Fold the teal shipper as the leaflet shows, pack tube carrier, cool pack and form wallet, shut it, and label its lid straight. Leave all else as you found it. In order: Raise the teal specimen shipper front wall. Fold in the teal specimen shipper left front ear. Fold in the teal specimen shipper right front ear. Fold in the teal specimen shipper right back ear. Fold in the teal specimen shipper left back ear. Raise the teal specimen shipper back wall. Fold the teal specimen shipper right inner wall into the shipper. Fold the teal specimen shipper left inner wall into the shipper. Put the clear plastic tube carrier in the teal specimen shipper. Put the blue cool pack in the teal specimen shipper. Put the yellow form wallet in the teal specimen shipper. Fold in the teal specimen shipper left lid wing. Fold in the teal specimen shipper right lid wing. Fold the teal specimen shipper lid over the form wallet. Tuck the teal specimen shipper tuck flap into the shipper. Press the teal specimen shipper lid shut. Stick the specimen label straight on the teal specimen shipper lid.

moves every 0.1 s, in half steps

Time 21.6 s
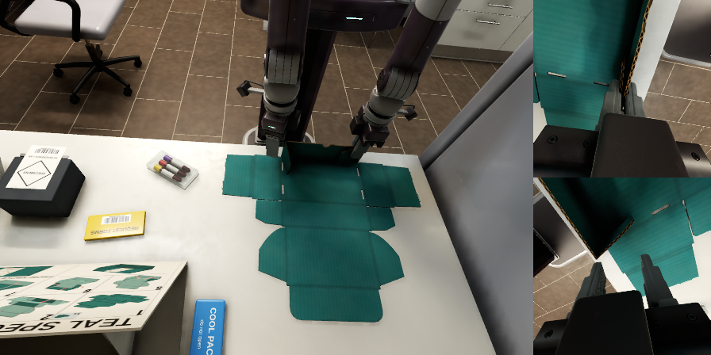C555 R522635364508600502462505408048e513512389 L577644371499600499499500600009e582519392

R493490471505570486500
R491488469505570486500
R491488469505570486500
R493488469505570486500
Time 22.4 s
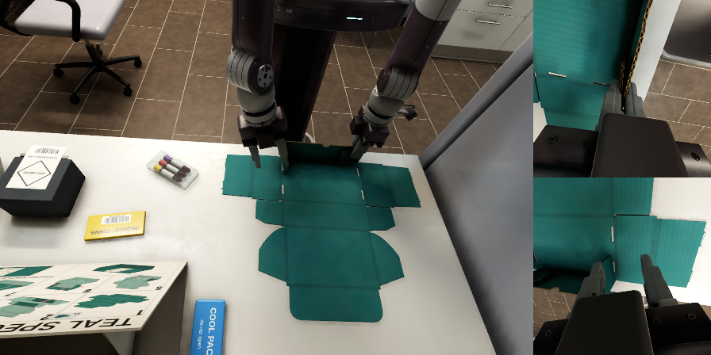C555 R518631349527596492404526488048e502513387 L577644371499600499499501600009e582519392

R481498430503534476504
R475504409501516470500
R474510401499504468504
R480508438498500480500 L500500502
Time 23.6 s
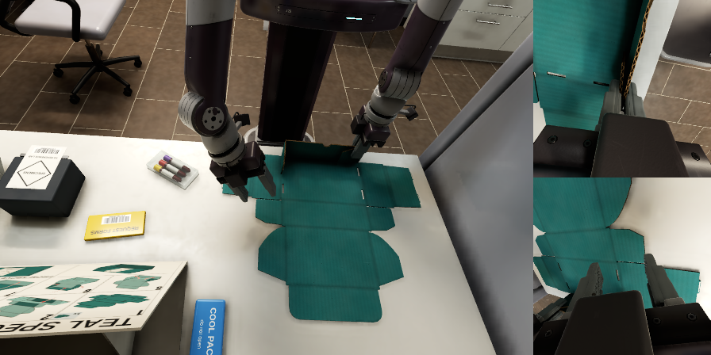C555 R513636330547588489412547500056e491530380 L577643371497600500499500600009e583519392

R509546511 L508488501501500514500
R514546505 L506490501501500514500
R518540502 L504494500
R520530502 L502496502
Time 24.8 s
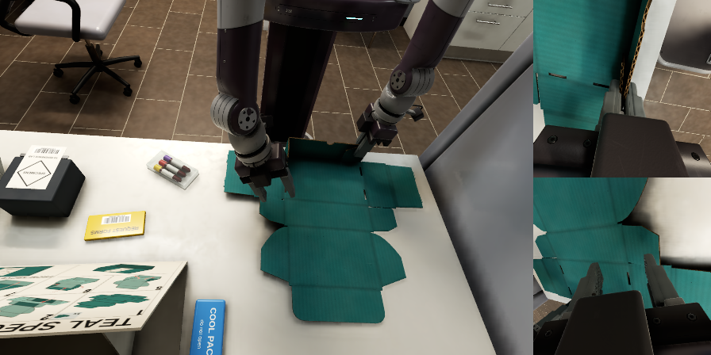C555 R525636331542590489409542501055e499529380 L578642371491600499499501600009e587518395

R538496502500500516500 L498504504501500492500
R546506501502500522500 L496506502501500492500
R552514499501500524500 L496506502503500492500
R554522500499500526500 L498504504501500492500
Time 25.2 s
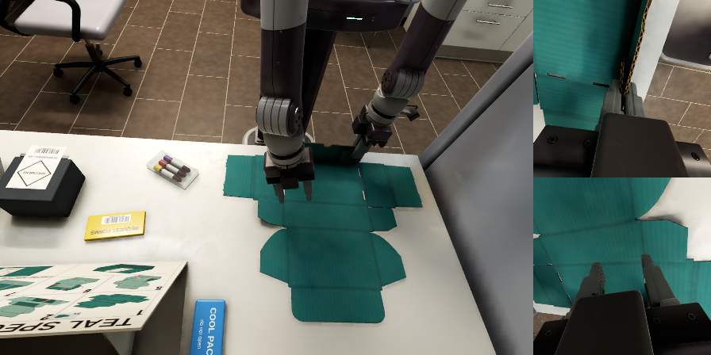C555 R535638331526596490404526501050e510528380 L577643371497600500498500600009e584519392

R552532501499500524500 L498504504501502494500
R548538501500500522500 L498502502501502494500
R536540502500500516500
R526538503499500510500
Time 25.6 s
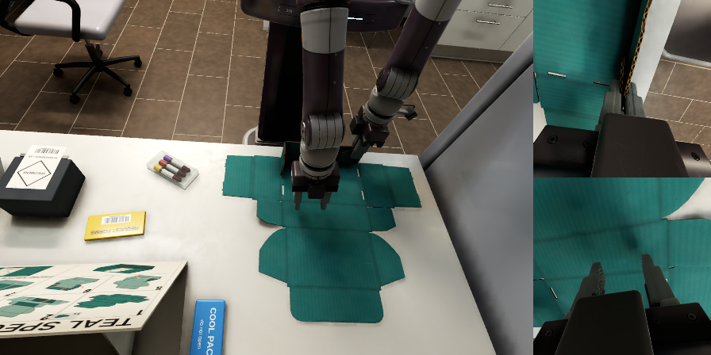C555 R544647331512599490401512501050e523535380 L577643371500600499499501600009e582519391

R516532502499500508500
R508526501
R502514502
R498498502e498506502 Le499500488
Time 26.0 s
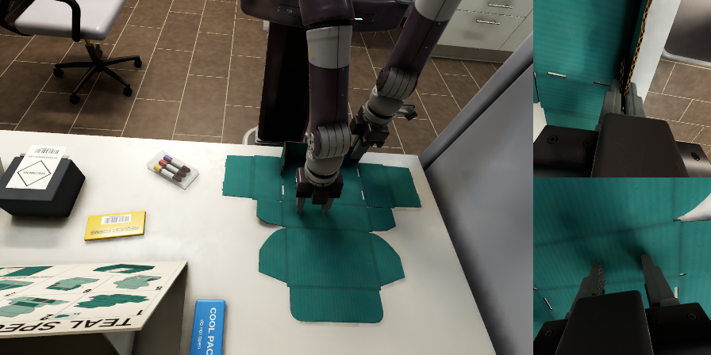C555 R546652331509599490400509501050e526542380 L577643371500600499499501600009e581519391

R486470503
R472444503498500498500
R453432505
R439430508500500496500
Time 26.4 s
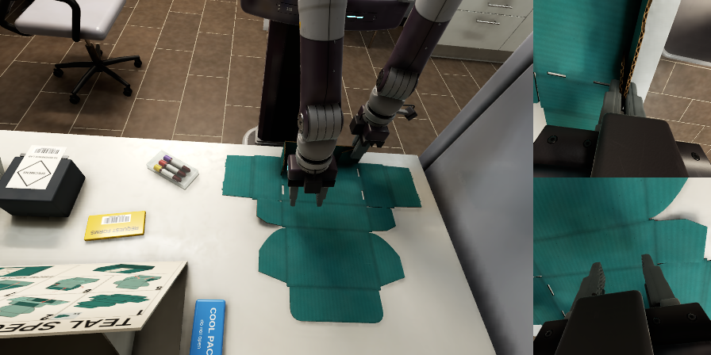C555 R539640331510599489401510501050e522531381 L577643371500600499499501600009e581518390

R429436521501500488500
R422444536502500480500
R412462549500500478500
R408480555500500478503
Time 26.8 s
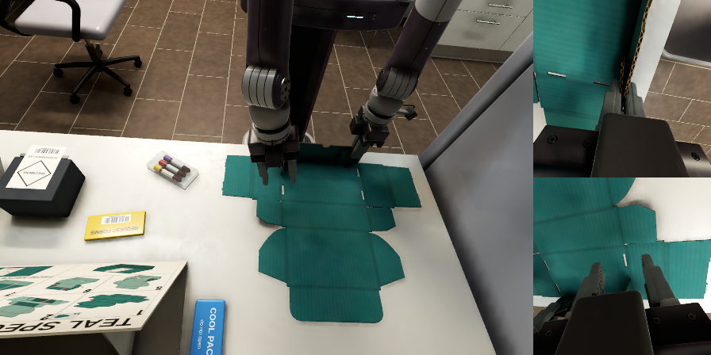C555 R524630337523597489403523501050e506517384 L577643371500600499499501600009e581518390

R407490559500500478500
R407496561500500478500
R407496561500500480500
R412500555502500480500 L502500502502500500500
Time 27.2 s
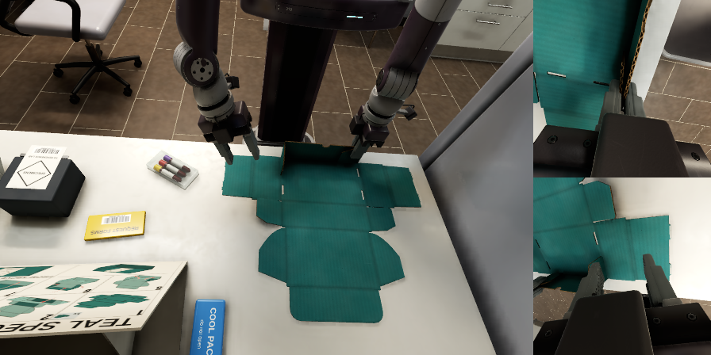C555 R501629351540591489409541500053e487515390 L577643371500600499499501600009e581518390

R430522537502500484500 L504496502501500506500
R452546513501500490500 L506492503501500512500
R484556502 L508490501501500514500e527496507
R510556503 L508488501501500512500
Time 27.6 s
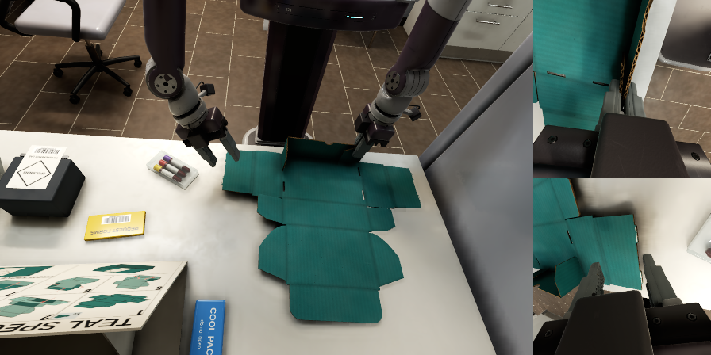C555 R493639354547588490412547501053e476524390 L578642371492600500499500600009e585518391

R524546503 L506492503501500508500
R528532503
R528518501
R528504501
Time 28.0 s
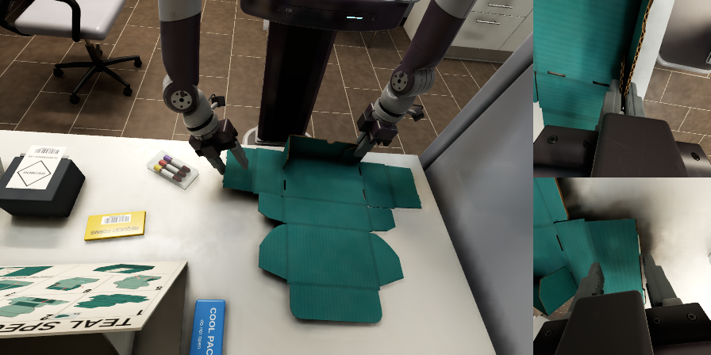C555 R499646354546588490412547501053e479531388 L578641371490600500499500600009e587517392

R522476500
R516450502
R514444503 L498500500500500500500
R516446504 L496502500500500496500
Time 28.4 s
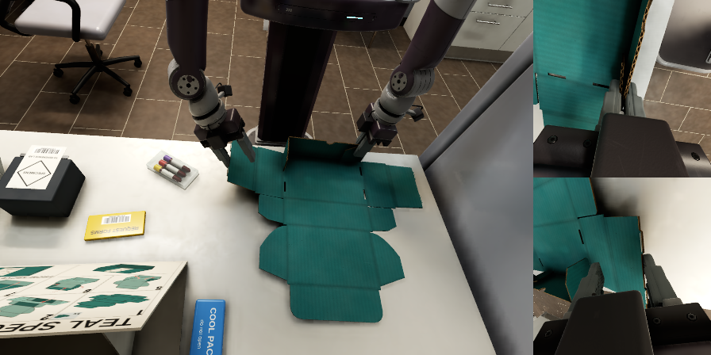C555 R502636354546588489411546501053e482523389 L578642371491600500499500600009e587517392

R524450503 L498504502501500492500
R534452502 L498506504501500490500
R544456501 L498508504501500490500
R554462500 L498506504501500492500
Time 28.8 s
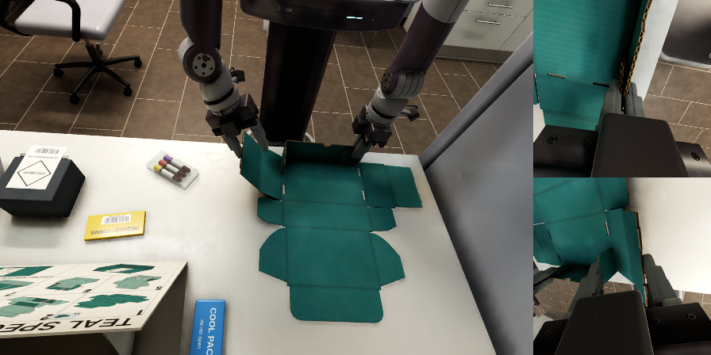C555 R510626354546588489411546501053e488514392 L577643371497600500499500600009e583518389

R564466501 L498504502499500494500
R570468501
R576474502 L500502504
R576476500 L500500504502500498500
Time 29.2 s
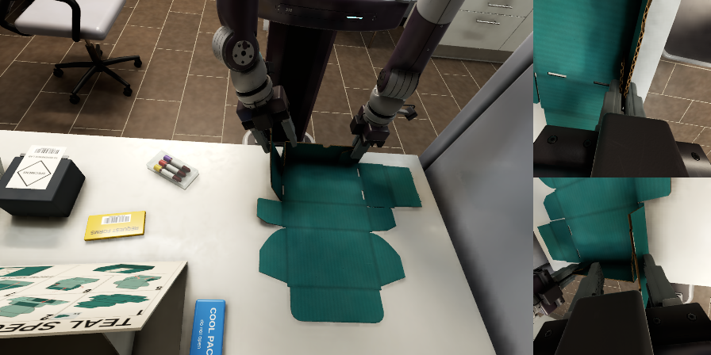C555 R526620354545588489411546501053e498508394 L577643371499600499499501600009e581518387

R546460501
R514446503498496500500
R504468519497472508500
R507498533498444518500
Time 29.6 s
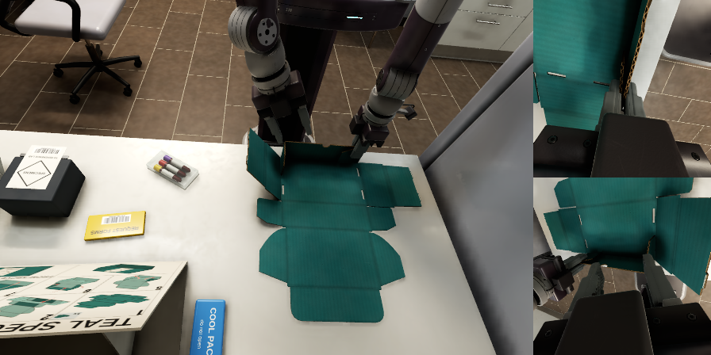C555 R530613356543590494410542487053e502502397 L577643371500600499499501600009e581518387

R508512539497434524500
R510514537497432524500
R512516535497432524500
R515520534496432524495
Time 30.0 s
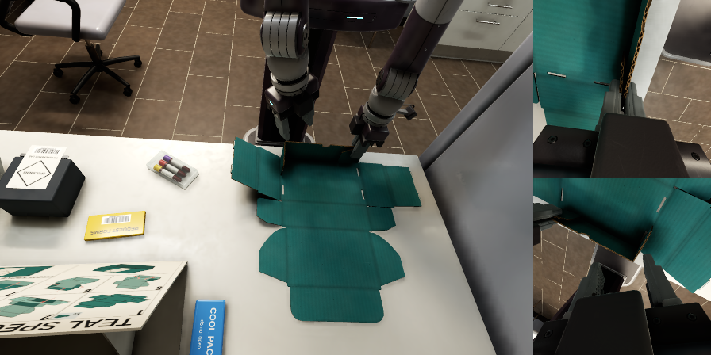C555 R532617364524597510423525441053e510502396 L577643371500600500499500600009e581518387

R519526530490432517500
R525530527483432508500
R532536523481432504500
R538538522479432504500
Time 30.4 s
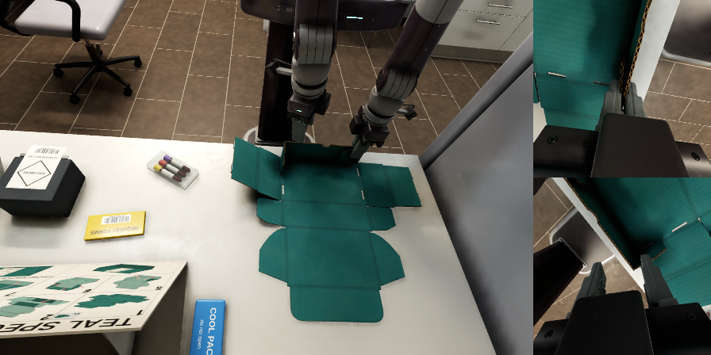C555 R537623369513599508457513411048e519505397 L577643371500600500499500600009e581518387

R540540520480432502500
R536538518482438500496
R523524510488462501500
hold
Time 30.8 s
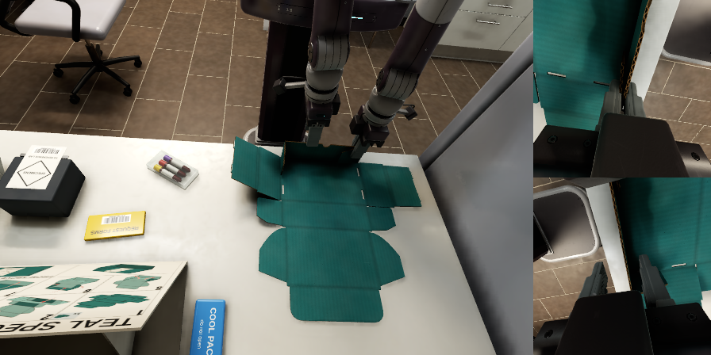C555 R545631372510600500499500400044e526510398 L577643371500600500499500600009e581518387

hold
hold
hold
R486494476508528499500
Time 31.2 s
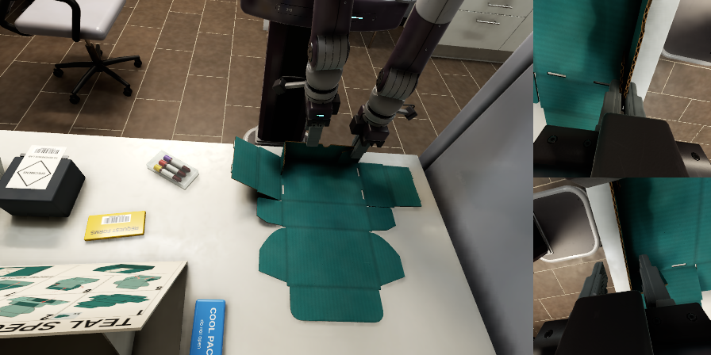C555 R545631372510600500499500400044e526510399 L577643371500600500499500600009e581518387

R473488453516556500500
R470486443520564500500
R470488443520564500504
R470488445520564502500
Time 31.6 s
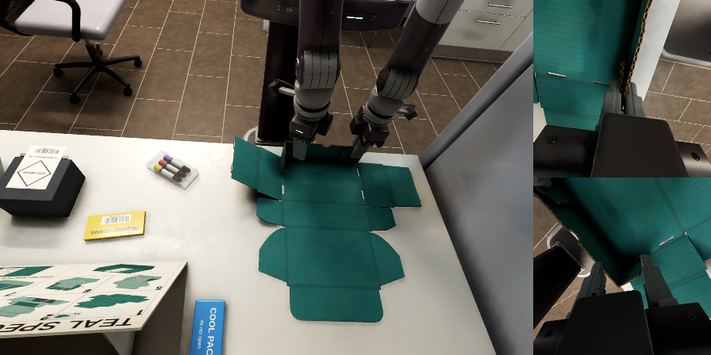C555 R539629360512599509455514412048e520513391 L577643371500600500499500600009e581518387

R468488444520564500500
R468490442517564496500
R466490440511566491504
R464490440509566489500
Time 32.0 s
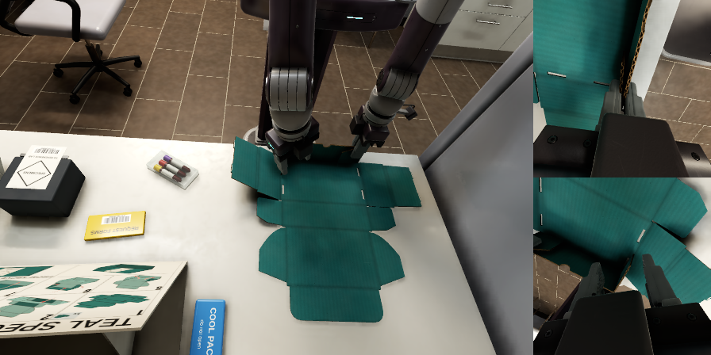C555 R530626345523596514416527453052e511518385 L577643371500600500499500600009e581518387

R462492440507566487500
R462496442507564487500
R457502445507560487504
R444522458506540485500
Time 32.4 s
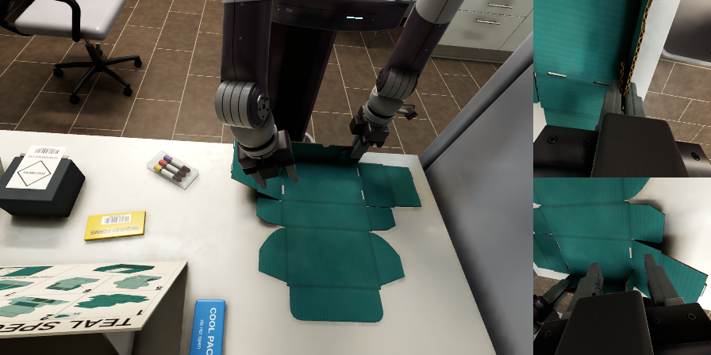C555 R523626334536593507407536493056e501524381 L577643371500600500499500600009e581518387

R433540471502518484500
R455530485499504490500
R484510496
R500500502 Le507506511
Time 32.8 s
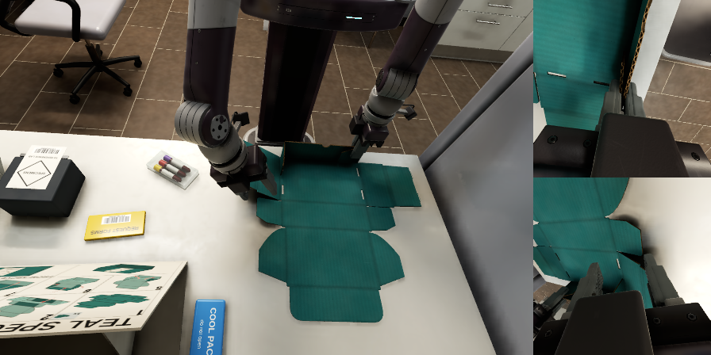C555 R513632329544590506410544501056e492534378 L577643371500600500499500600009e581518387

R506510503e502502498 L506496505501500508500e517504514
R508524503498500500500e505506494 L508490503501500514500e533498512
R510526503e499508494 L510486499500500518500e539496514
R508520501 L508486499500500518500
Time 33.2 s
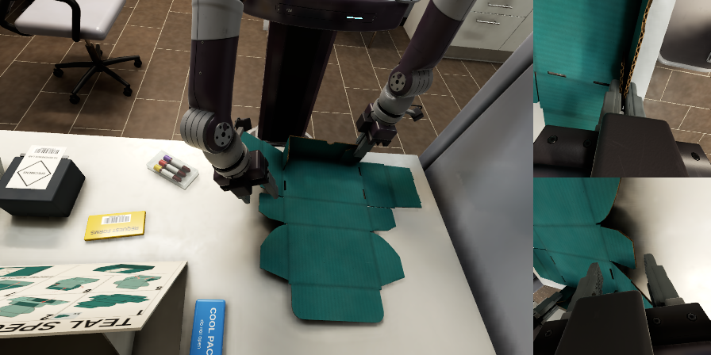C555 R514636330544590505410544501056e493535377 L578642371492600500499500600009e586517391

R506512503 L504490502501500512500
hold
hold
hold
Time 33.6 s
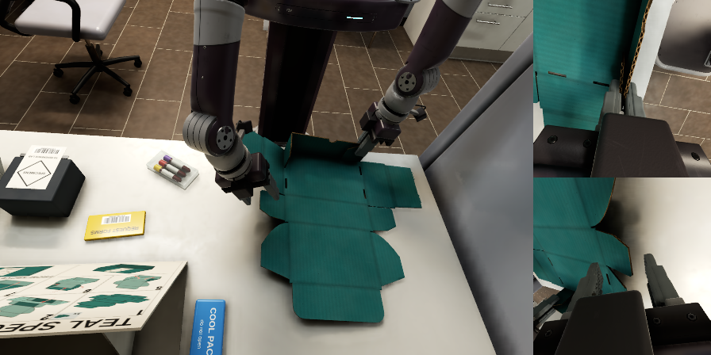C555 R515638330544590505410544500056e493537376 L579641371487599500499500600009e589517393

R510524501
R522546500
R532538501
R534514502
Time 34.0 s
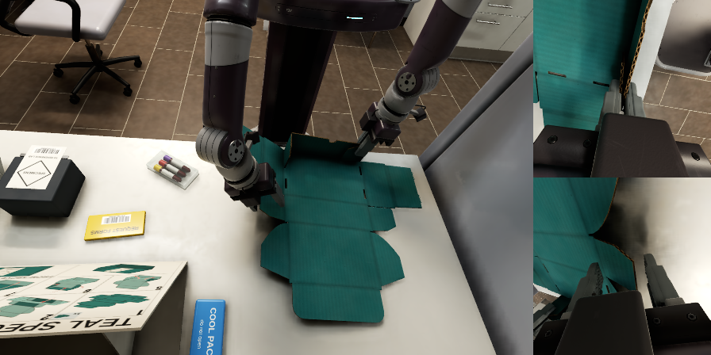C555 R519645330544590505410544500056e496543375 L579641371487599500499500600009e589517393

R524486503
R512464503
R510458501
R516462502
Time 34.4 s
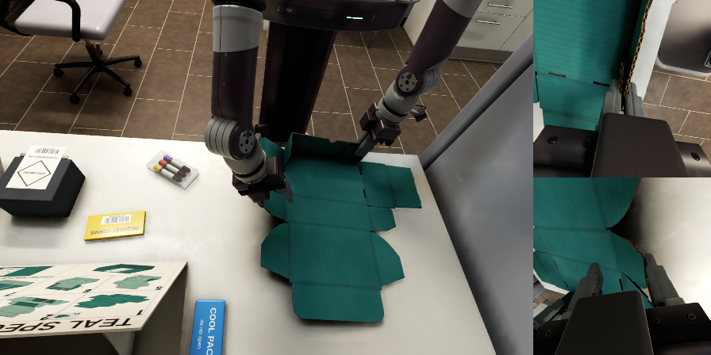C555 R523638330544590505410544500056e498538376 L579641371487599500499500600009e589517393

R524466503501500506500
R530474503501500512494
R536492502500500516500 L500502502500500496500
R542510500500500520500 L496506502501500492500
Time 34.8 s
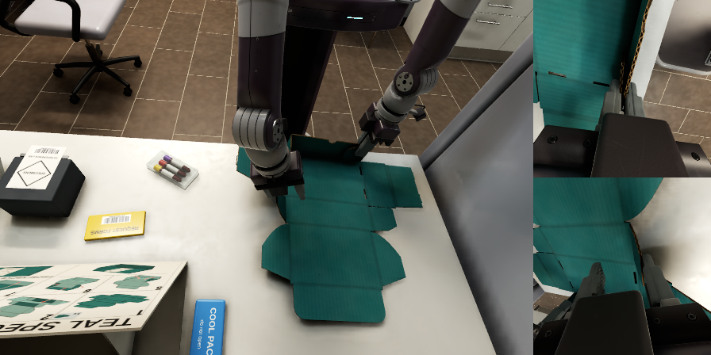C555 R529635330536593505407536501050e505532377 L579641371488599500498500600009e588517392

R544524501500500522500 L494508501501502490500
R546532501502500522500 L494508501501502490500
R550536501502500522500 L494508501501500488500
R548536503500500522500 L494508501501500490500
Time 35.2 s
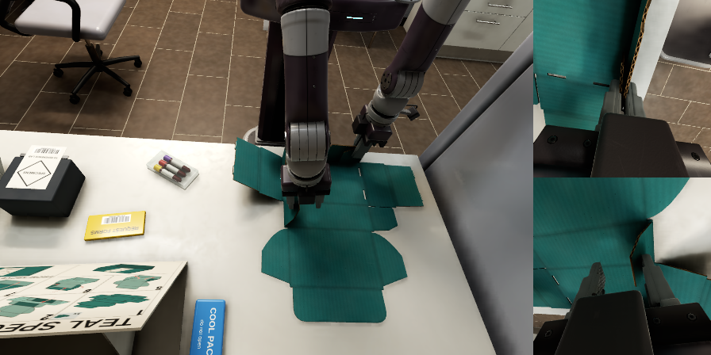C555 R539642329519598506402519501050e517539377 L578643371497600500498500600009e582517387

R538536502498500516500
R528536503499500510500 L498502504500502498500
R516532502499500506500
R508528503500500504500
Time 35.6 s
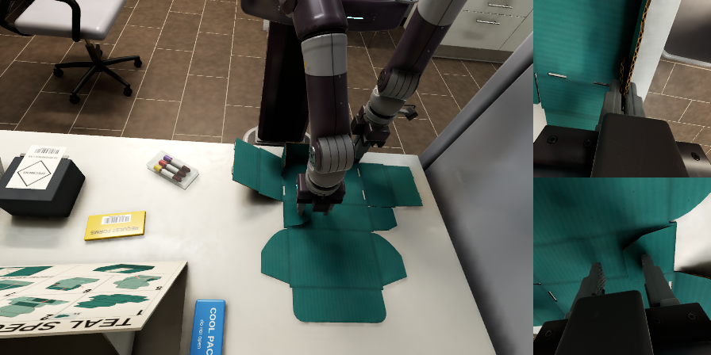C555 R546649329509599505400509501050e524548378 L577643371499600499498501600009e581517385

R502516502500500502500
R498500502
R486476503500500498500
R470446503500500496500
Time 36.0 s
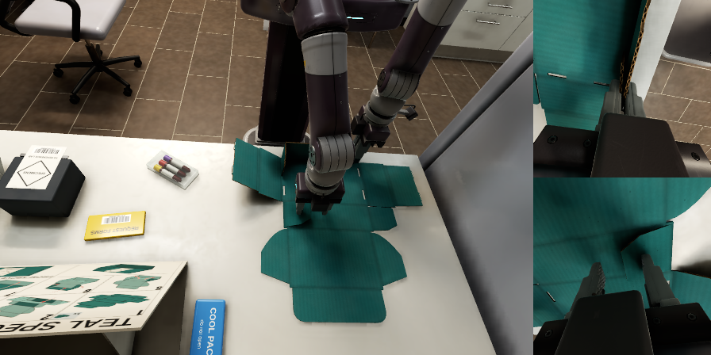C555 R544648329509599505400509501050e524547378 L577643371499600500498500600009e581517385

R455428505
R448430513500494498500
R465444530498470496500
R487458547498444496500
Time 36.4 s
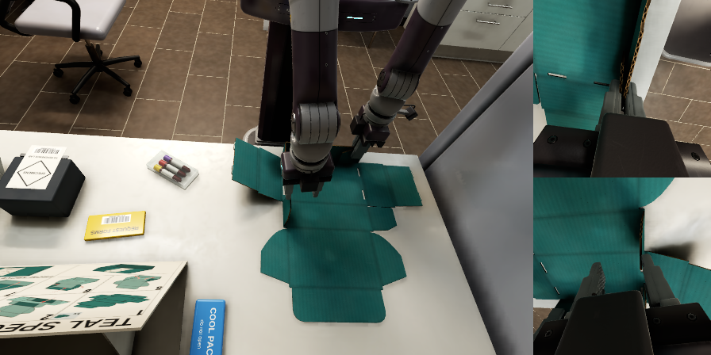C555 R536635334511599505402512485050e518530379 L577643371500600499499500600009e581517385

R502466557498434496500
R509470563496432496500
R511476566494432497500
R511482566494432497500
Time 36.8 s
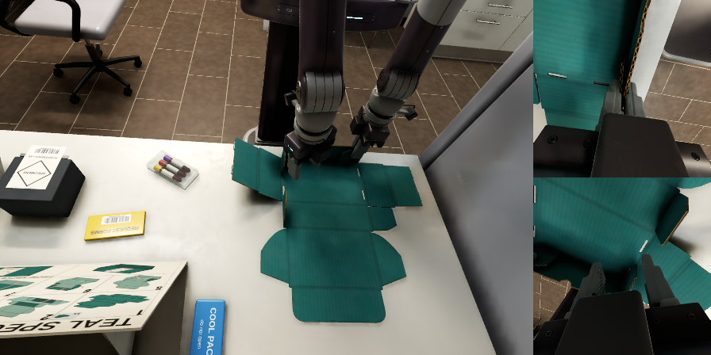C555 R538629347510599507422512438050e520518384 L577643371500600499499501600009e580517385

R513490566492432497500
R515500568488432499496
R519504568488432499500
R519506568488434499500
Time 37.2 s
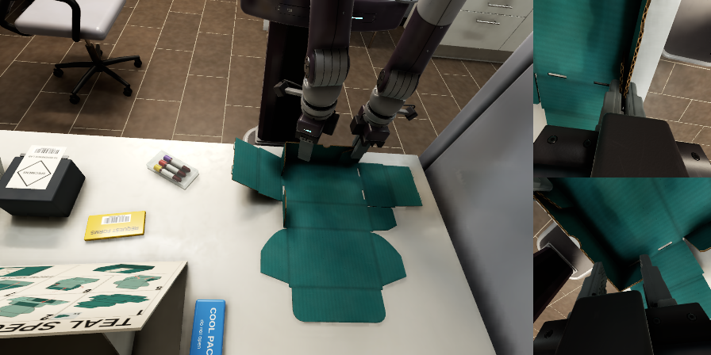C555 R542629362509600503464506407046e524511390 L577643371500600499499501600009e580517385

R517508568488434497500
R516508562488438497500
R510504537492462499500
hold
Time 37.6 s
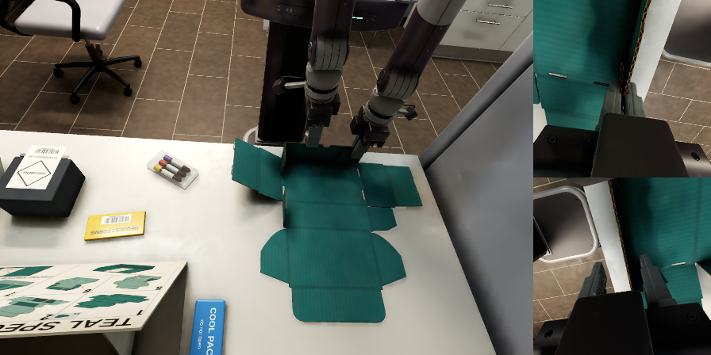C555 R545631372510599499499499400046e528509396 L577643371500600499499501600009e580517385

hold
hold
R502524502
R504548500500498500489
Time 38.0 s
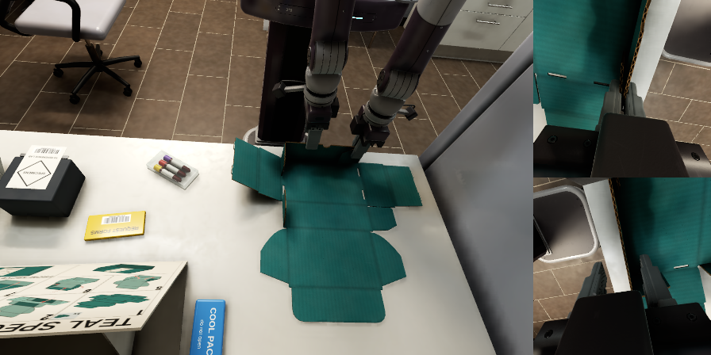C555 R545635372510600500499500400046e528511395 L577643371500600499499501600009e580517385

R504556498
R502552498500498500485
R500532500
R500508502498500500476
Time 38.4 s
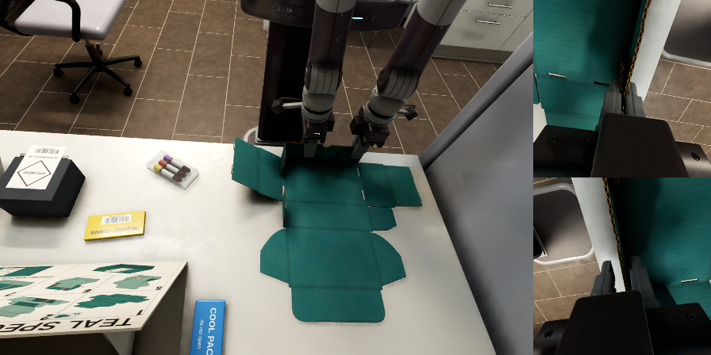C555 R546644371510600500501500400010e530520392 L577643371500600500499500600009e580517385

R500498502
hold
hold
L500502502500500500517
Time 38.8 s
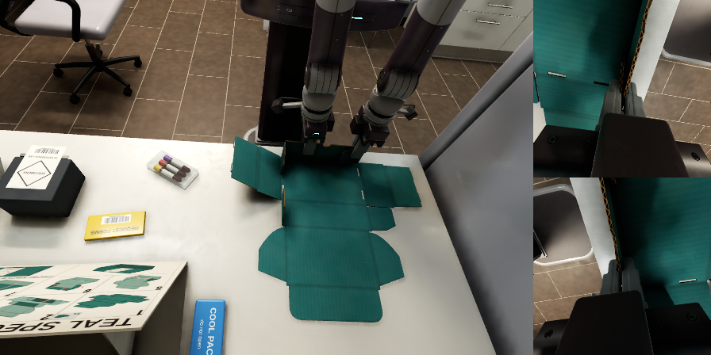C555 R546644371510600500500500400007e530521392 L577643371500600499499501600010e580517385

hold
hold
hold
L504500502
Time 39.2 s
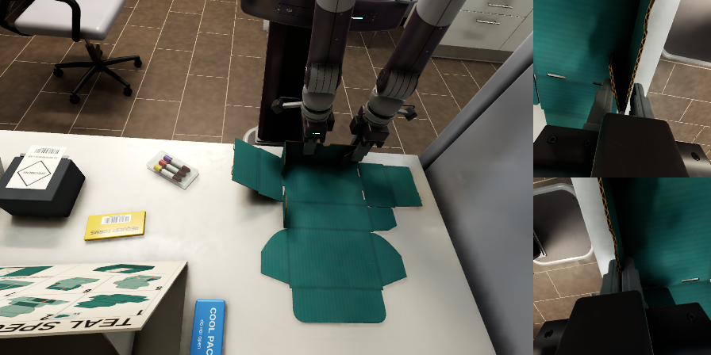C555 R546644372510600499501499400007e530520392 L577644371500600499499501600026e580517385

L520494504
L538484504500500500519
L550470499
R496500502 L551462493502496500516
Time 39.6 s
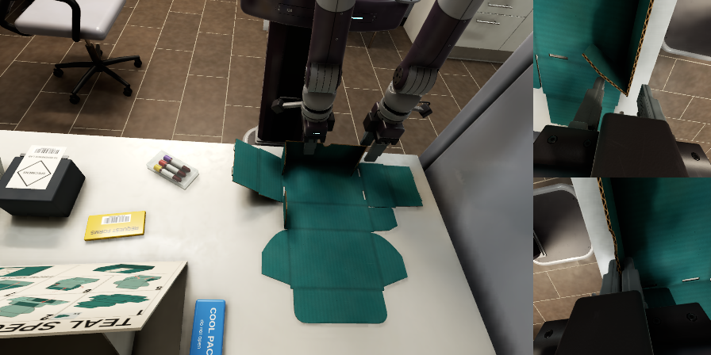C555 R546644371510599499501499400007e530520392 L584640371499600499499501600045e587514386

R476500503e483500490 L528470487504474504500
R451498503e467496488 L500484478505448509500
R441500502 L487490472505436513500
R445500502 L487490472505436513500
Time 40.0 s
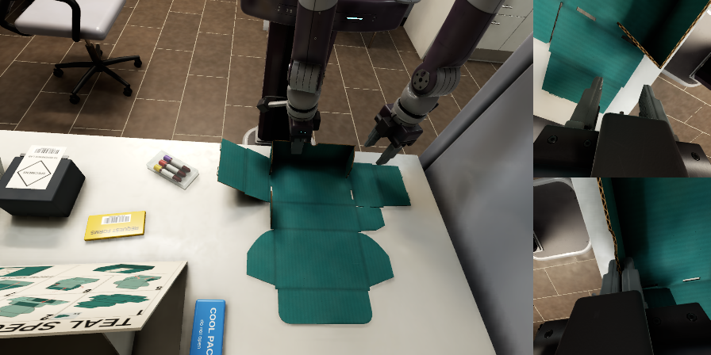C555 R536644371510599499501499400007e524520391 L586636366492600501461495592050e592512387

R468498503 L489488473505436513500
R489500505 L489488475506436515500
L491488473506436515500
L491488471505436513500
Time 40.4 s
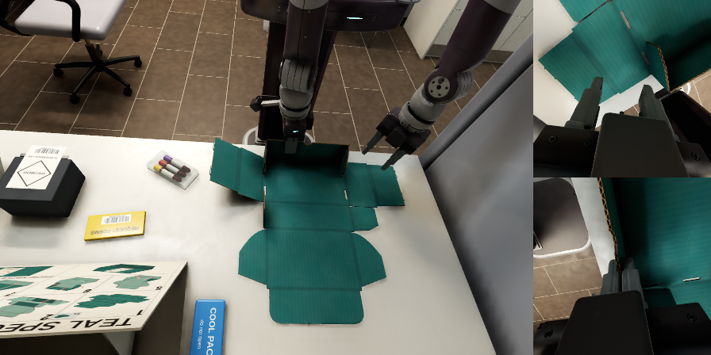C555 R533644371510599499501499400007e521520391 L584634360483599500426487566050e595512386

L489490471505436513500
L489490471505438515500
L493490469505438515500
L497492468505440515500
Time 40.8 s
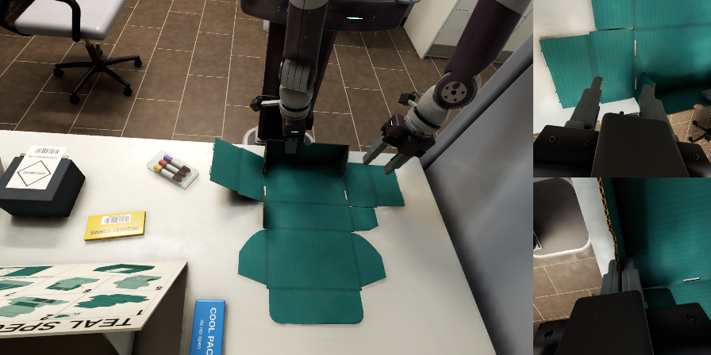C555 R533644371510599499501499400007e521520391 L582632352474596493405475517050e597512386

L503496450504456519500
L510500429504474523500
R500500502502500500500 L518506409501488526500
L524508408499498528506
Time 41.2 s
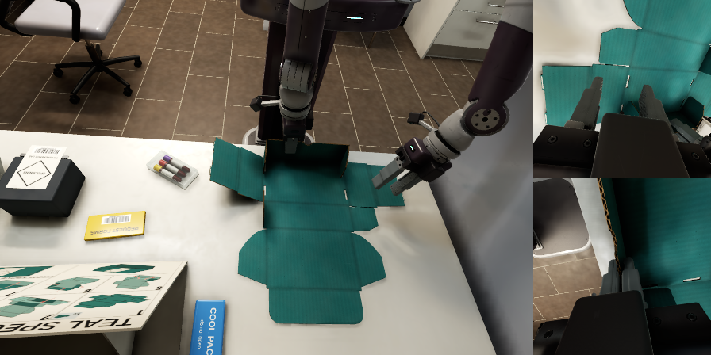C555 R533644371510599500501499400007e521520391 L584632338461592490408461499050e603521381

L518506444498500518500
R498498504
L500496502
L498496504498502500500
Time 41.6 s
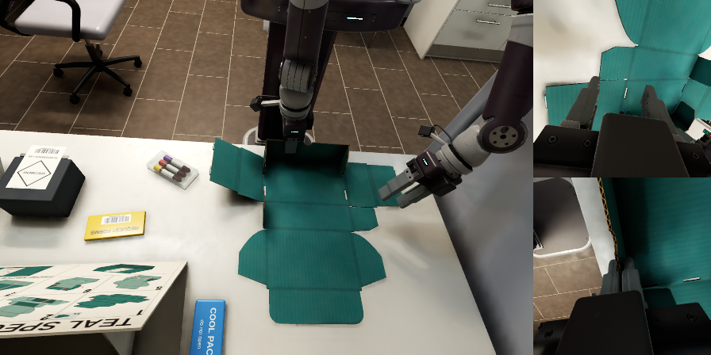C555 R533644371510599500501500400007e521519391 L586633330454588489411454499056e607527379

hold
L500500500
R500500502
hold
hold
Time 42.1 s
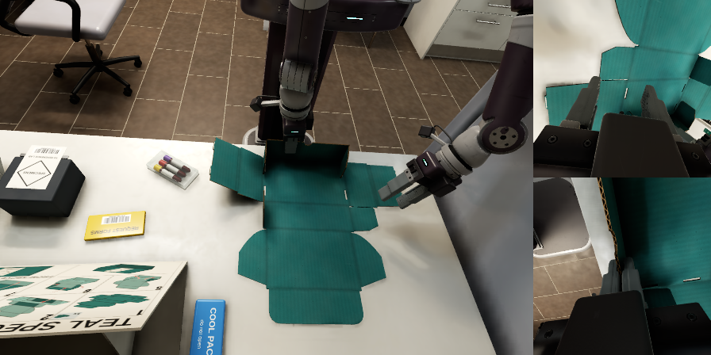C555 R533644371510599500501500400007e521519391 L587634330454588489411454499056e607528379

hold
R498500504
hold
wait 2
R494494503501500492500 L494518499
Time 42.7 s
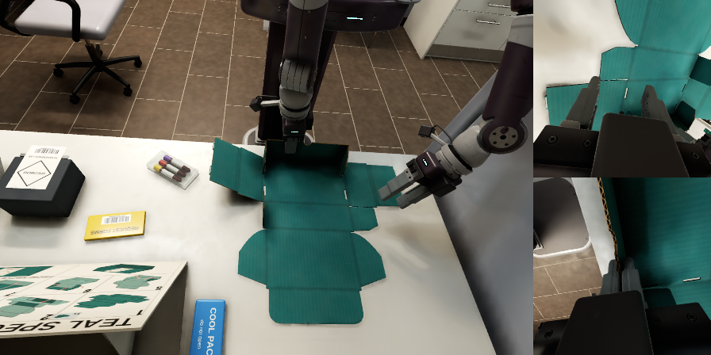C555 R533644371510599500501500400007e521520391 L587634330454588489411454499056e607528379

R492490503501500486500 L488536497500502498500
R492488503500500482500 L486540497498502496500
R494488503500500484500 L488534499498500496500
R496492502501502490500 L494520501
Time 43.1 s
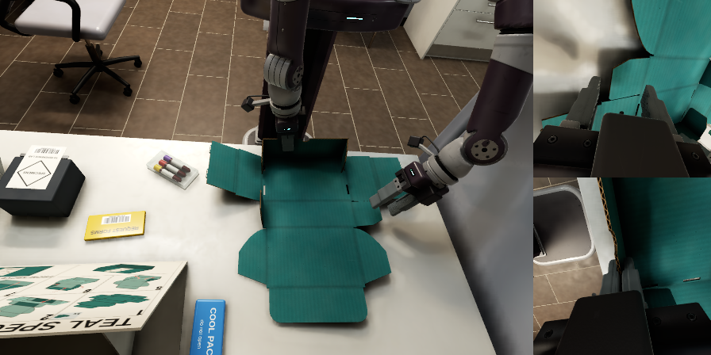C555 R532642372520598500501499400007e513520396 L584641329455589490411455500056e605535377

hold
hold
hold
L488516503
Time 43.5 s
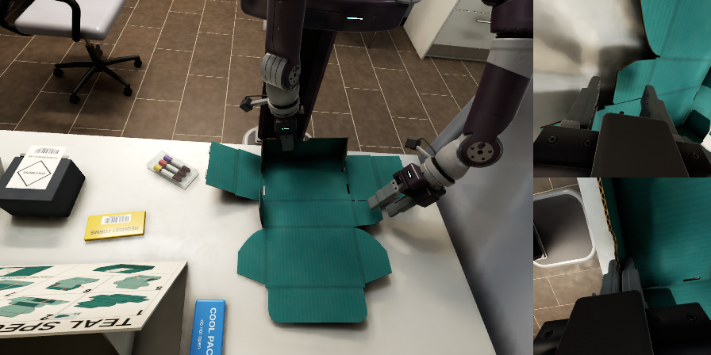C555 R532641371522597500501500400007e513520396 L584643329456589490410456500056e605536377

L476532501
L470528501
L470508503
L477476504
